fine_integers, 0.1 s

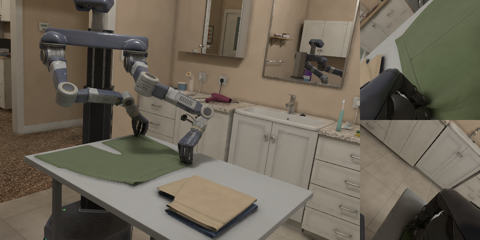R 75 249 816, 0 -1 -100, -74 67 0, 0, tips 14 36 124, 21 50 125, 5 51 126, -13 47 122, -28 49 109. L 448 473 817, 1 0 -100, -74 67 -1, 4, tips 15 -32 126, 21 -50 125, 4 -52 125, -13 -47 121, -28 -49 109. Base. Camera 1862 305 1326, -97 9 -22, 7 99 9
7508,24918,81589,12682,-28699,73,0,1378,3589,12432,2128,4970,12547,546,5064,12610,-1267,4748,12159,-2789,4871,10944,44835,47336,81701,-12704,28700,-93,373,1512,-3213,12576,2078,-5013,12543,428,-5158,12543,-1254,-4740,12143,-2770,-4870,10878,0,0,0

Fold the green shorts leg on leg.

7539,24889,81268,12695,-28685,99,0,2060,7682,10135,1836,2654,11358,501,3698,11854,-1247,4728,12113,-2765,4947,10942,44709,47496,81323,-12775,28722,-36,0,2051,-7859,10228,1837,-2722,11395,475,-4133,11943,-1245,-4782,12121,-2799,-4948,10967,-21,0,3
